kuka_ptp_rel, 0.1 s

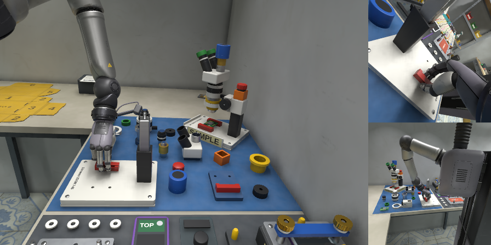R joints 113 -2 -23 127 10 -22 137, 202 -304 37, -1 2 -100, -95 -31 1, 15, tips 13 26 104, 20 54 105, 6 53 105, -9 36 47. Torso joints 826. Base. Camera -267 -604 413, 89 19 -42, 24 -97 7

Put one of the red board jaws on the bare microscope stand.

PTP_REL {A1 -0.29, A2 0.06, A3 0.06, A4 -0.18, A5 0.07, A6 0.12, A7 0.02}
GRIP(0.0)
SET_thumb({thumb_x -1.0, thumb_y -5.0, thumb_z 1.0})
SET_index({index_x 0.8, index_y 3.8, index_z 0.3})
SET_middle({middle_x 1.0, middle_y 3.0, middle_z 1.0})
